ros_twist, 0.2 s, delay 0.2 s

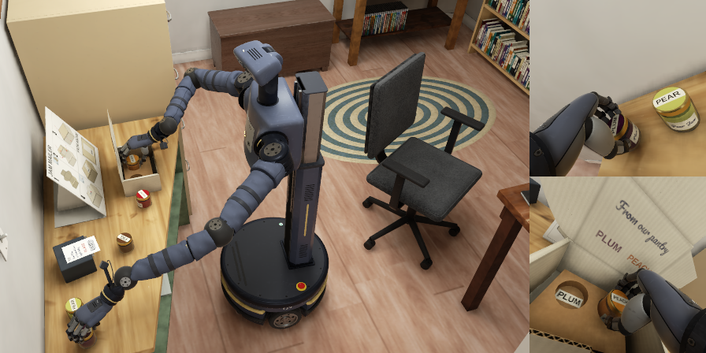R 577 -184 59, 33 0 -94, 94 -3 33, 51, tips 15 15 124, 21 80 125, 4 82 125, -13 74 121, -27 76 109. L 759 571 54, 31 16 -94, -84 -42 -34, 50, tips 16 -15 124, 21 -79 125, 4 -82 125, -13 -75 121, -27 -75 109. Base. Camera 412 1488 1513, -17 -70 -69, -98 22 1

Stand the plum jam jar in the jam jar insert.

right_twist: {linear: {x: -0.006, y: -0.001, z: 0.037}, angular: {x: 0.00, y: 0.00, z: 0.00}}
right_gripper: {position: 0.056}
right_thumb: {thumb_x: 0.004, thumb_y: -0.016, thumb_z: -0.001}
right_index: {index_x: 0.002, index_y: 0.022, index_z: -0.001}
right_middle: {middle_x: 0.001, middle_y: 0.023, middle_z: 0.000}
right_ring: {ring_x: 0.000, ring_y: 0.022, ring_z: -0.002}
right_little: {little_x: 0.000, little_y: 0.016, little_z: 0.000}
left_twist: {linear: {x: -0.085, y: -0.172, z: 0.087}, angular: {x: 0.01, y: -0.02, z: -0.04}}
left_gripper: {position: 0.035}
left_thumb: {thumb_x: -0.005, thumb_y: -0.003, thumb_z: 0.000}
left_index: {index_x: 0.000, index_y: 0.000, index_z: 0.000}
left_middle: {middle_x: 0.000, middle_y: 0.000, middle_z: 0.000}
left_ring: {ring_x: 0.000, ring_y: 0.000, ring_z: 0.000}
left_little: {little_x: 0.000, little_y: 0.000, little_z: 0.000}
cmd_vel: {linear: {x: 0.000, y: 0.000}, angular: {z: 0.00}}
